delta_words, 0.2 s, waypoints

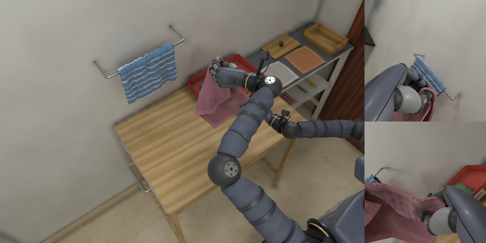R 180 1044 806, -99 11 13, 12 -7 99, 0, tips 18 52 118, 25 62 126, 3 56 123, -13 55 122, -28 57 110. L 71 751 790, -25 28 92, 97 9 24, 0, tips 19 -48 121, 21 -59 126, 4 -52 123, -13 -50 122, -27 -52 109. Base. Camera 2099, -7 81 58, 100 8 0

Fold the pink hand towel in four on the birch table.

R right 10 up 1 away 5 tipaway 1 ccw 7t502524485i494473488m501494497r500501500 L left 7 down 5 near 10 tipnear 1 cw 3 tipleft 1 open 1t502469480i498526488m501508496r500500500l500500500 B500500500
